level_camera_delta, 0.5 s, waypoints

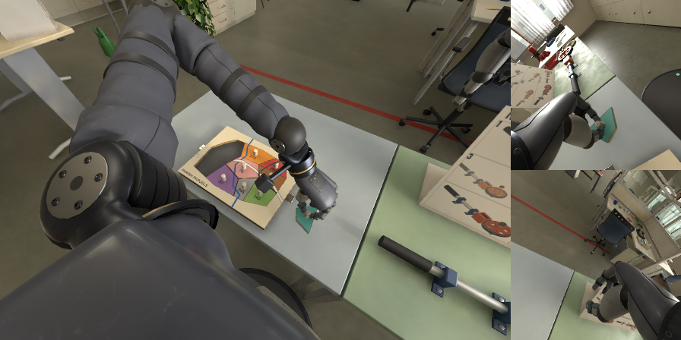R 389 225 332, 0 100 0, 71 0 70, 12, tips 15 28 124, 16 66 126, 6 43 74, -10 40 66, -21 39 60. L 135 477 203, 0 100 0, -80 -1 60, 3, tips 15 -34 124, 16 -59 125, 7 -44 67, -10 -41 60, -21 -40 54. Base. Head 45 55. Camera 556, 0 82 57, 100 0 0

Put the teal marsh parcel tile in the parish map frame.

R500500500500500500501t500500501i500500500m500500500r500500500l500500500 L451496568500554500497t501496498i500504499m500500499r500500500l500500500
